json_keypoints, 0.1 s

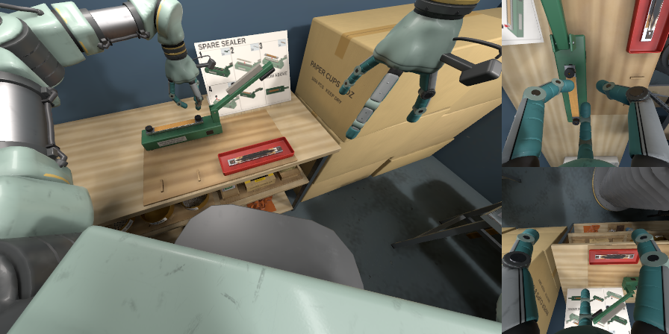R 423 -160 329, 0 0 -100, 0 100 0, 142, tips 0 -82 147, 71 41 147, -71 41 147. L 559 321 186, 1 0 -100, -51 -86 0, 39, tips 0 27 146, 24 -14 146, -24 -13 146. Base. Camera 97 15 544, 55 12 -83, 21 -98 0
{"right": {"points": [423.2, -160.1, 449.1, 422.9, -241.2, 329.2, 422.9, -79.1, 329.1], "thumb": [0.0, -81.8, 146.7], "index": [70.7, 40.8, 146.7], "middle": [-70.7, 40.8, 146.7]}, "left": {"points": [557.9, 321.1, 305.8, 543.6, 295.6, 185.7, 573.7, 346.5, 185.9], "thumb": [0.0, 27.5, 146.3], "index": [24.1, -14.0, 146.0], "middle": [-23.8, -13.4, 146.1]}, "base": [0.0, 0.0, 0.000]}

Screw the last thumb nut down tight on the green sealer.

{"right": {"points": [423.0, -160.1, 449.2, 422.8, -241.1, 329.2, 422.8, -79.0, 329.2]}, "left": {"points": [525.4, 301.3, 336.5, 518.5, 272.4, 216.6, 531.8, 329.7, 216.4], "thumb": [0.0, 27.2, 146.2], "index": [24.3, -14.0, 146.0], "middle": [-23.8, -13.5, 146.1]}}
